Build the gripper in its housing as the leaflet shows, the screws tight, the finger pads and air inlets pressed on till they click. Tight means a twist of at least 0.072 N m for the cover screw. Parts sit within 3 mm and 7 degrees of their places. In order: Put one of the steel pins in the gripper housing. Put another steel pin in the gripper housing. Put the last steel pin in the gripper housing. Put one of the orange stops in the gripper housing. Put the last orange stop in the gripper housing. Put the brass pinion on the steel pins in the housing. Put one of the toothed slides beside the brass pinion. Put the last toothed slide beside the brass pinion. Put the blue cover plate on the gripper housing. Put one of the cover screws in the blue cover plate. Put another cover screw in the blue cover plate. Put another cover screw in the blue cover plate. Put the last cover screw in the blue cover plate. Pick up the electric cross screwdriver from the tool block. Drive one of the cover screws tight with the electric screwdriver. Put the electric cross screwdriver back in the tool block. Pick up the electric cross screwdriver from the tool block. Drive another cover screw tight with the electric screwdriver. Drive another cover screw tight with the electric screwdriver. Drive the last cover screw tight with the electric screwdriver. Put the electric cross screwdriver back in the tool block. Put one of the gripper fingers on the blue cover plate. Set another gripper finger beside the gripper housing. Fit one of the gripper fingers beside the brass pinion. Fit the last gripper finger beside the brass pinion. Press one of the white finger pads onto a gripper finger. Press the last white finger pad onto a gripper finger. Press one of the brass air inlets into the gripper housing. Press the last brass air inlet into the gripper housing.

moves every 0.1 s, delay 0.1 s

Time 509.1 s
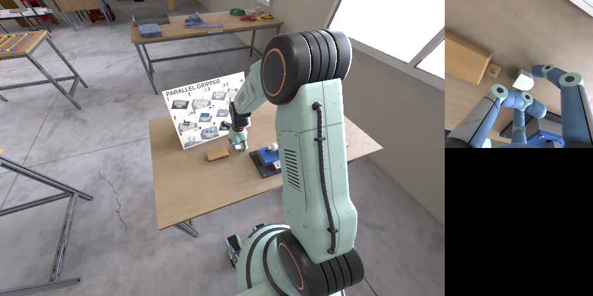C554 R519660366502600500595498532043t500528602i526515647m474515646e531532312

R501483498498500501500
R503480497496500502500
R506484494493501505500
R508490492489502508500
R507494492488502511500
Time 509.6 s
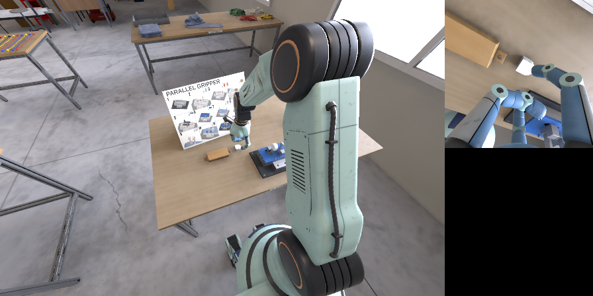C554 R521651364495599489595508531043t500528602i527515647m474515646e535528309

R505496494490501513500
R502497496492501515500
R500497498493501516500
R499497502495501516500
R498497504497501516500
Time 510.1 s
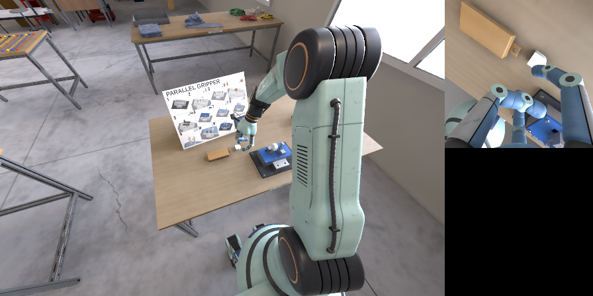C554 R521649361470593477590535526043t500528602i527515647m474515646e541531313

R498497506499501516500
R499498508500501517500
R500502510501501516500
R500505510503502513500
R499509506502501508500
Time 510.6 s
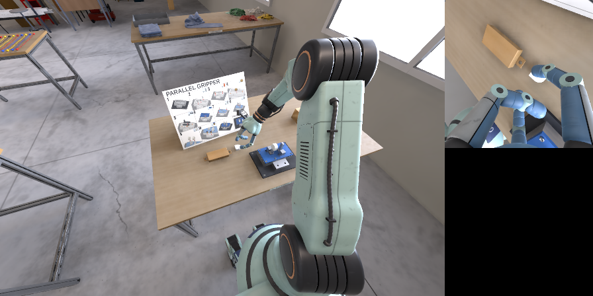C554 R519649366442579478574562525043t500528602i527515647m474515646e549537319

R500511502501500504500
R500508501
hold
hold
hold
R500505500499501500500
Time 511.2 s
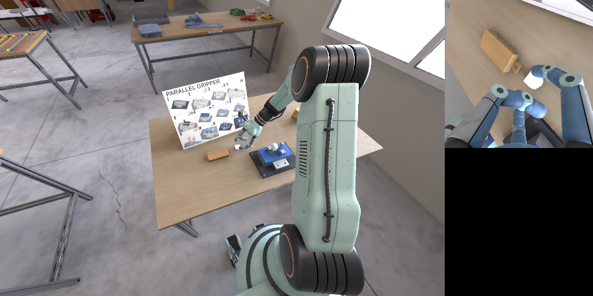C554 R519652367439577479572564526043t500528602i527515647m474515646e550540322

R500510500499502500500
R500513500500502500500
R501514499
R501511500
R500507501
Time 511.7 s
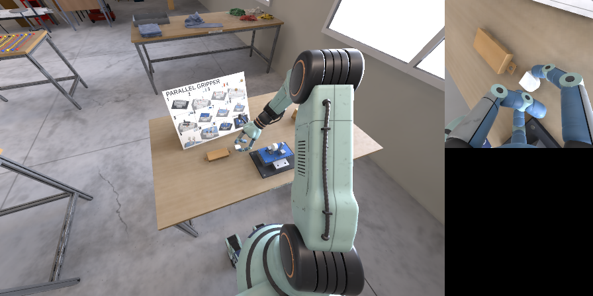C554 R519658366439576479573565524043t500528602i527515647m474515646e550543325

R500504500
hold
hold
hold
Ri496498501m504498501
hold
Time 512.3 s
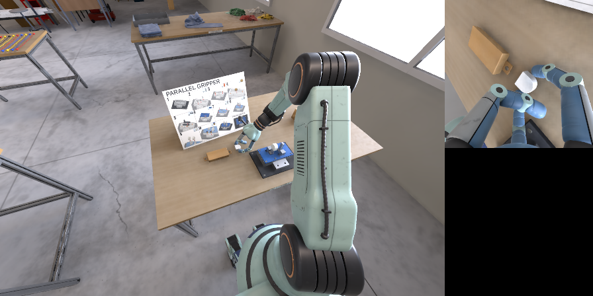C554 R519659367439576480573564524043t500528602i527515647m474515646e550544325

hold
Ri496498501m504498501
Ri496498501m504498501
hold
Ri496498500m504498500
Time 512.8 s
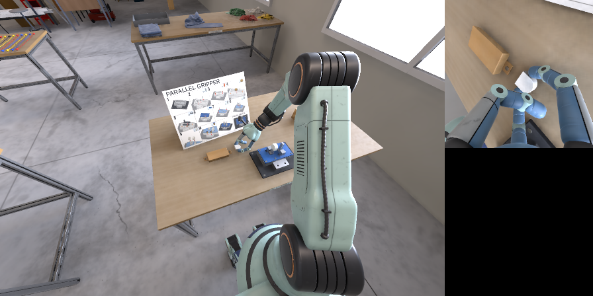C554 R519659367439576480573564524035t500528602i521512649m479512648e550544325

Ri495498500m504498500
Ri495499500
Ri494499500m505499500
Ri494499499m506500500
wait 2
R499498500
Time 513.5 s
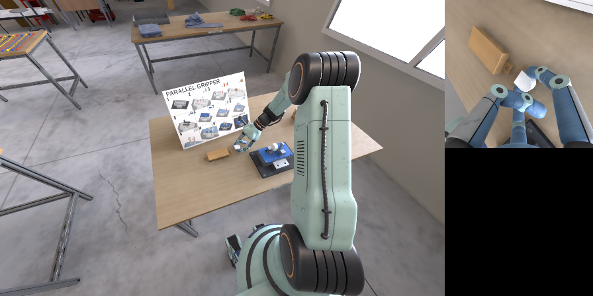C554 R519659367439576480573564524033t500528602i520511650m480511650e550544325

R499496500
R500497500
hold
hold
hold
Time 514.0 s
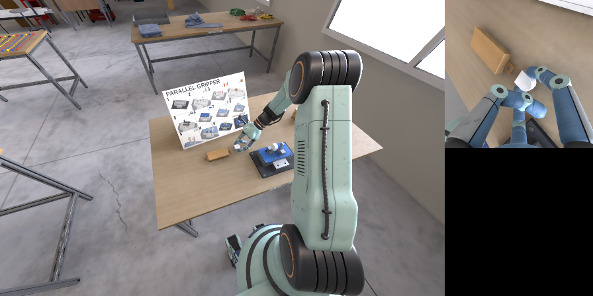C554 R519658367439576480573564524033t500528602i520511650m480511651e550543324

Ri491496497m509496497
hold
hold
Ri492499497m508498497
hold
hold
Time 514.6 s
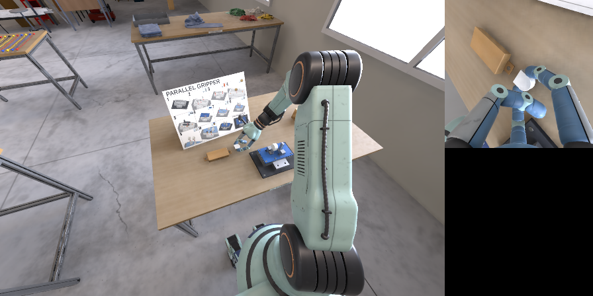C554 R519658367439576480573564524032t500528602i520509650m480509650e550543324

hold
hold
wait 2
R500496500
R500491500
R500490500
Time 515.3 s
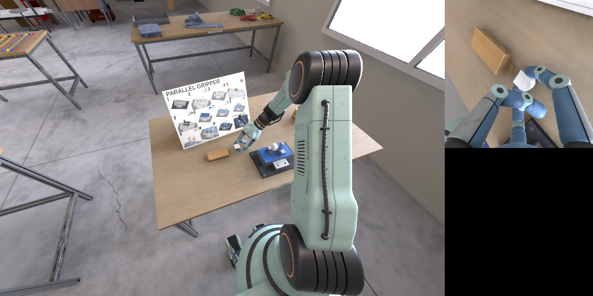C554 R519657367439576480573564524032t500528602i520509650m480509650e550542324

R500491500
R500495500
hold
hold
R500493499
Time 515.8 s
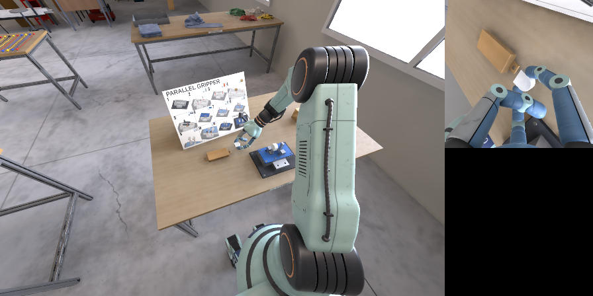C554 R519654367439576480573564524032t500528602i520509650m480509650e550541322

R500485496498500498500
R499478490495498495500
R499475483492496492500
R500479479490496489500
R501487478490496487500
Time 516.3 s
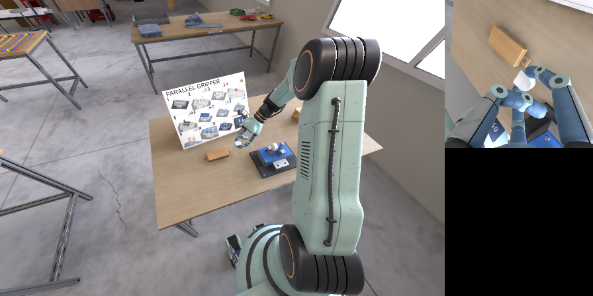C554 R519644361447580471578559521032t500528602i520509650m480509650e547533316

R503493479490495485500
R505496480491495485500
R506497482492496485500
R508498484493496484500
R509499486495496484500
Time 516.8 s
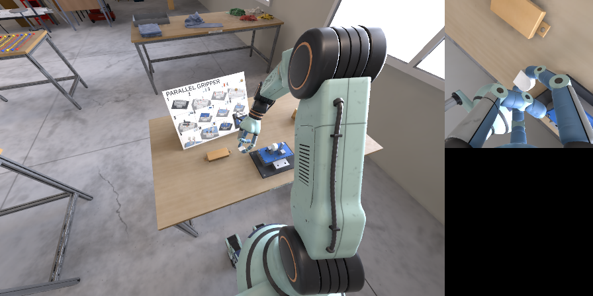C554 R522641350470584455589542519032t500528602i520509650m480509650e542531313

R508499488496496484500
R509499491497496484500
R509500494499496484500
R509500495500496485500
R509500496501496485500
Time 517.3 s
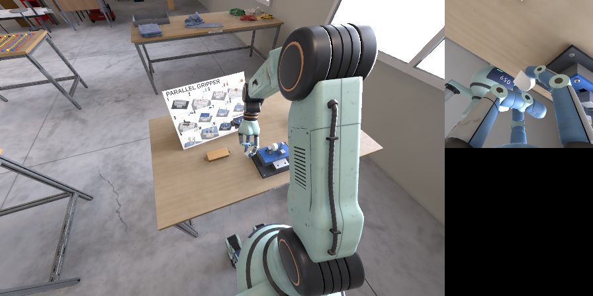C554 R528640344500586449596514523032t500528602i520509650m480509650e537530311

R509500498502496485500
R508500500502496486500
R507501502503496486500
R507501504505496486500
R507500506506496487500
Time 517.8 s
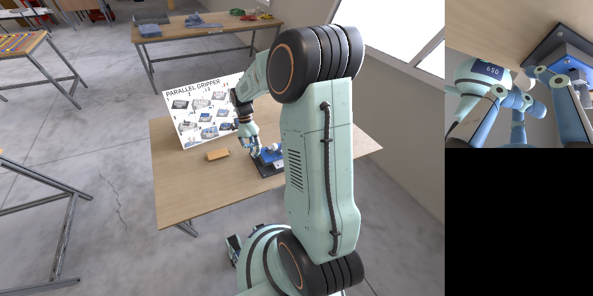C554 R534640344527584453594487530032t500528602i520509650m480509650e532530310

R506500507507496487500
R505501508508495487500
R504502510509495487500
R502502513510495487500
R500502515511494488500
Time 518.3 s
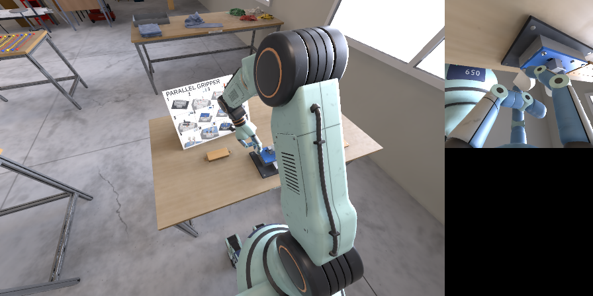C554 R538641349553579469584457533032t500528602i520509650m480509650e526531310

R498503516512494489500
R496504516513494490500
R494506518515493491500
R491508519515492492500
R488511520515492493500
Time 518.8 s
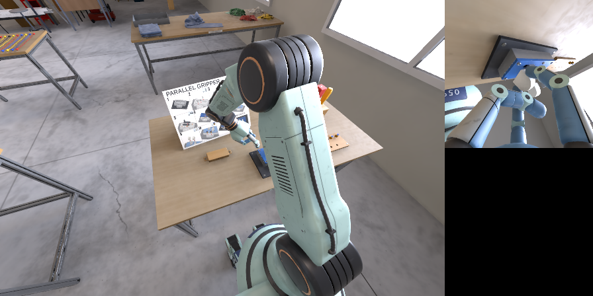C554 R537642359569572492571436529032t500528602i520509650m480509650e520534310

R486516520516492495500
R486525517514493496500
R488531513511494498500
R493528508507496499500
R498519503
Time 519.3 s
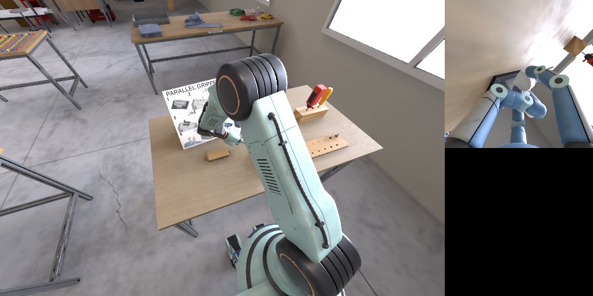C554 R530655370574564521561423519032t500528602i520509650m480509650e510545315

R500510500
hold
hold
hold
R501503501
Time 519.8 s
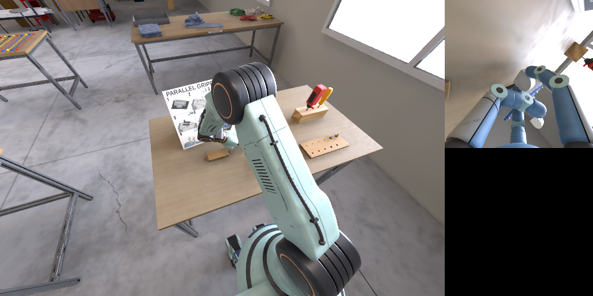C554 R530659370574563522560422519032t500528602i520509650m480509650e509546316

R501506501
R500506501
R500505500500499499500
R500504500
R500503500500500500500
